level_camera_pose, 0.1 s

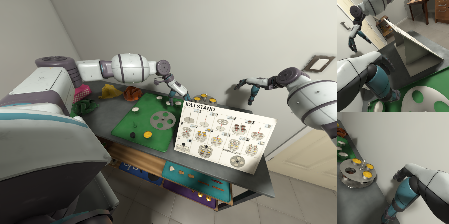R 501 435 625, -6 98 21, -27 -21 94, 119, tips 21 -14 152, 30 130 154, 6 130 154. L 67 480 576, 0 100 -1, -96 0 27, 66, tips 21 -15 153, 33 -101 155, 9 -101 154. Base. Head 42 43. Camera 629, 0 69 73, 100 0 0
R625609406494598521473479594119t500500500i500500500m500500500 L517620394500600499404500527066t500500500i500500500m500500500 B500500500 E500500

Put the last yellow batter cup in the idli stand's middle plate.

L505623384500600498406500534066
